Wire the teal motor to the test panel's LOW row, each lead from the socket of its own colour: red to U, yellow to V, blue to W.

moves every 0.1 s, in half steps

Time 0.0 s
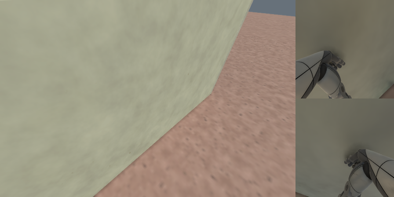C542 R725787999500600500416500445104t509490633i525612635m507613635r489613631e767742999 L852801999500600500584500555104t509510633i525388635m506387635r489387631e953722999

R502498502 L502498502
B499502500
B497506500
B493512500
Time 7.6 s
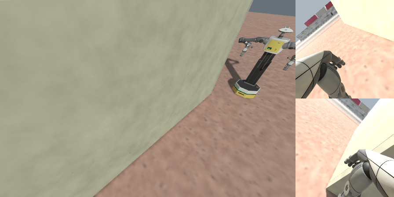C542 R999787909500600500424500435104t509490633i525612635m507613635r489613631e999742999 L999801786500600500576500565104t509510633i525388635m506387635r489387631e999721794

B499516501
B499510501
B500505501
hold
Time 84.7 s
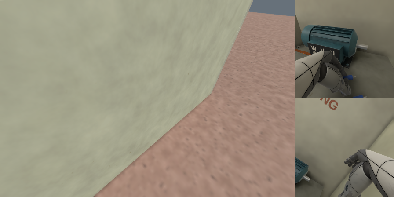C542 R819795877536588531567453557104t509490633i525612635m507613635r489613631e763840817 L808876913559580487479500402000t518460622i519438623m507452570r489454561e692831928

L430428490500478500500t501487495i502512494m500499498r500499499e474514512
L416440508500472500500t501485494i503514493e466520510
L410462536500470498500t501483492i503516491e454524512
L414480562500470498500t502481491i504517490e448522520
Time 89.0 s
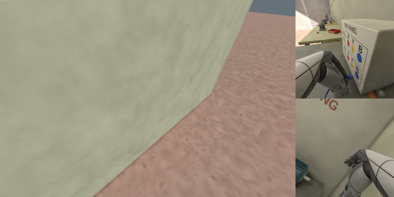C542 R819795877536588531567453557104t509490633i525612635m507613635r489613631e763840817 L742873993539585536568500427000t518459622i519438624m507452568r489453559e657845934

L508498508
hold
hold
Lt502488495i501510496r500501501
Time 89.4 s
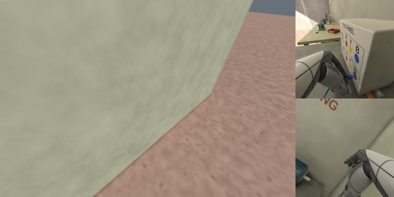C542 R819795877536588531567453557104t509490633i525612635m507613635r489613631e763840817 L743873994539585536568500427000t518459622i519438624m507452568r489453559e658845935

Lt502486493i502512494
Lt502483492i502515492
L502498504t502481491i503516491
L506498506t503479490i504518490
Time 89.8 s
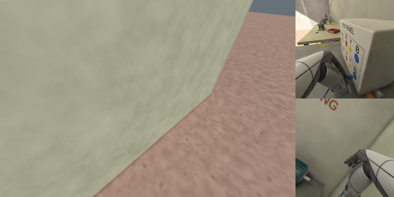C542 R819795877536588531567453557104t509490633i525612635m507613635r489613631e763840817 L743873994539585536568500427000t518459622i519438624m507452568r489454560e658845935

L508498508t503479490
L508498506t503479490
L508498506t503479490
L506500506t503479490
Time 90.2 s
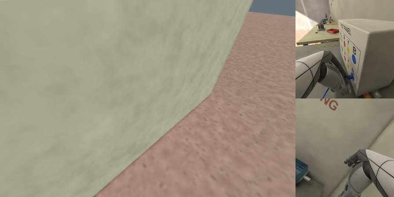C542 R819795877536588531567453557104t509490633i525612635m507613635r489613631e763840817 L745872995539585536568500427000t518459622i519438624m507452568r489454560e660844935

L506500504t503479489
L504500504t503479489
Lt503479489
Lt503479489
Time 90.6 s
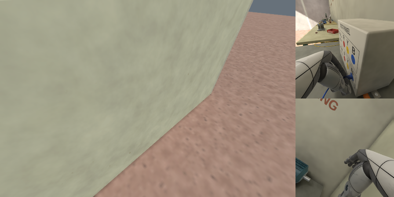C542 R819795877536588531567453557104t509490633i525612635m507613635r489613631e763840817 L745872995539585536568500427000t518459622i519438624m507452568r489454560e660844935

Lt503479490
Lt503479490
Lt503479490
L502500500t503479489
L498500498t503479489
Lt503479489
L496498496t503479489
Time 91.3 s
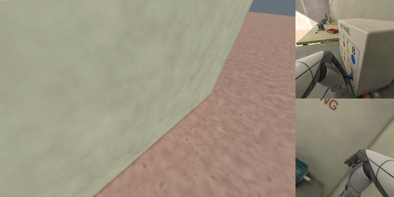C542 R819795877536588531567453557104t509490633i525612635m507613635r489613631e763840817 L745872995539585536568500427000t518459622i519438624m507452568r489454560e660844935

Lt503479489
Lt502482491i503516492
Lt502484492i503514493
Lt501489495i502509496m500499499r500499499
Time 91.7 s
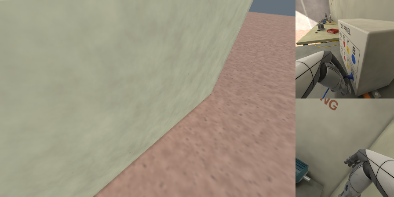C542 R819795877536588531567453557104t509490633i525612635m507613635r489613631e763840817 L745872995539585536568500427000t518459622i519438624m507452568r489454560e660844935

Lt501488495
Lt501490496i501508497
Lt501491496
Lt500495498i500504499
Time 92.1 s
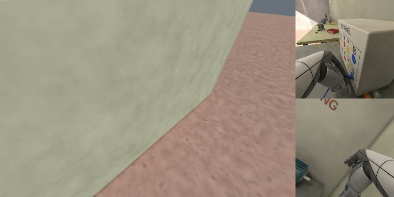C542 R819795877536588531567453557104t509490633i525612635m507613635r489613631e763840817 L745872995539585536568500427000t518459622i519438624m507451567r489453559e660844935

Lt500500499i500501500
Lt500501500i500499500
Lt500501500
Lt500501500i500499499
Lt500502500i500499500
Lt499506500i500495500m500500501r500500501
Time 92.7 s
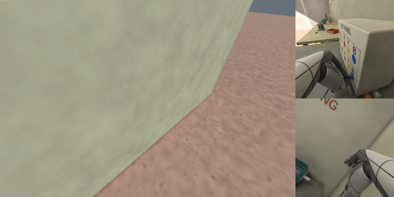C542 R819795877536588531567453557104t509490633i525612635m507613635r489613631e763840817 L745872995539585536568500427002t518461622i519436624m507451567r489453559e659844935

Lt499506500i499493500m500501506r500502505
Li499495500r500501506
Li499499500m500502508r500503508
L494494496m500501508r500502507
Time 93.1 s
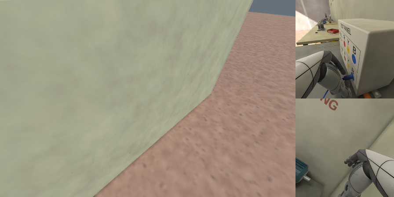C542 R819795877536588531567453557104t509490633i525612635m507613635r489613631e763840817 L745872995539585536568500427009t517467622i518430624m507453574r489455567e659844935

L486484490504500496500
L476470478506500492500i500501500m500501503r500501503
L468456466510502490500m500500502e462514492
L478456446510508490500e462514488
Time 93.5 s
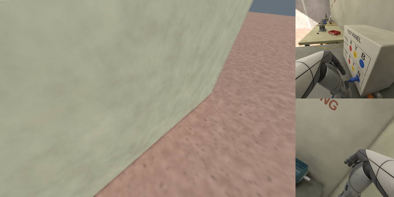C542 R819795877536588531567453557104t509490633i525612635m507613635r489613631e763840817 L740866990544581540567500426008t517467622i518431624m507453579r489457571e654846933

L504464424508518492500e474512482
L532476408504528494500e492510478
L552490406502532498500e508506480
L562498408500534500500e518504482
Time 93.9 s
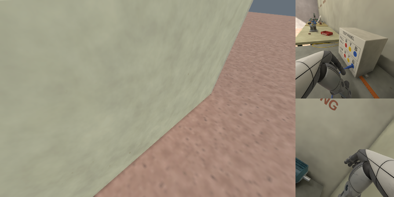C542 R819795877536588531567453557104t509490633i525612635m507613635r489613631e763840817 L748862971553578533552500414009t517467622i518431624m507453580r489457571e651849929

L564500410500534502500e524500486
L564500410498536502500e526500488
L564500410498536500500e528498488
L564502412498534500500e528496488
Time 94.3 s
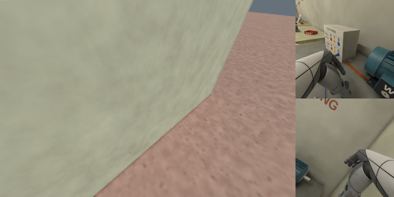C542 R819795877536588531567453557104t509490633i525612635m507613635r489613631e763840817 L760862954558579520532500405009t517467622i518431624m507453580r489457571e656849926

L564500410500534500500e532494488
L564500410500536502500e534494490
L564502410498536500500e538494490
L564500412498536500500e540490492
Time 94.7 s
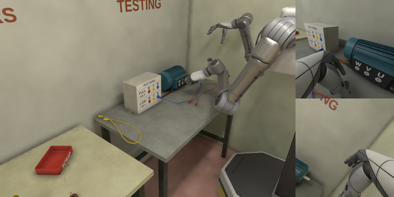C526 R624572643465588532435453560104t509490633i525612635m507613635r489613631e691617595 L574639593489580559598501518009t517467622i518431624m507453580r489457571e598624483

L579500574500534498500e505488543
L577500574498534498500e505486545
L576504572498534498500e505484545
L566510567500534498500e501484540
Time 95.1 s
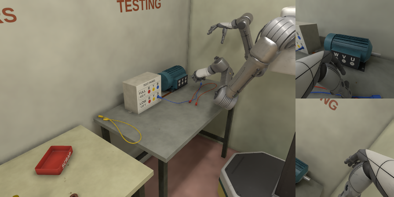C526 R624571643465588532435453560104t509490633i525612635m507613635r489613631e691616595 L589640607502581559600500497009t517467622i518431624m507453580r489457571e599621492

L553520559502530500500e498486532
L537532547502526500500
L520538533502520498500
L508538519500516498500
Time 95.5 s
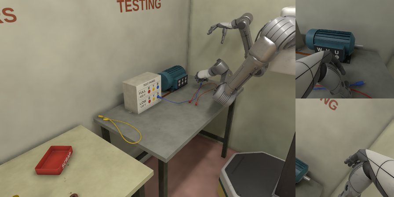C526 R624572643465588532435453560104t509490633i525612635m507613635r489613631e691617595 L598647618514580558597500477009t517467622i518431624m507453580r489457571e599619497

L501528510500510500500
L499518506502506500500
hold
hold
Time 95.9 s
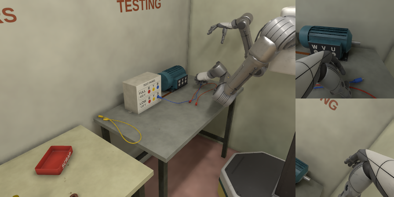C526 R624571643465588532435453560104t509490633i525612635m507613635r489613631e691617595 L599651619516580558596500473009t517467622i518431624m507453580r489457571e599619497

hold
hold
hold
L498498498
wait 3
L504500517
L506504535
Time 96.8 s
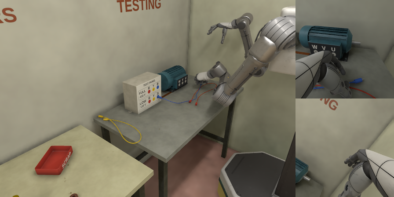C526 R624572643465588532435453560104t509490633i525612635m507613635r489613631e691617595 L598651619516580558596500474009t517467622i518431624m507453580r489457571e599618498

L508512545e510478548
L509520541e500474546
L506524529e489474537
L502528514e485480526
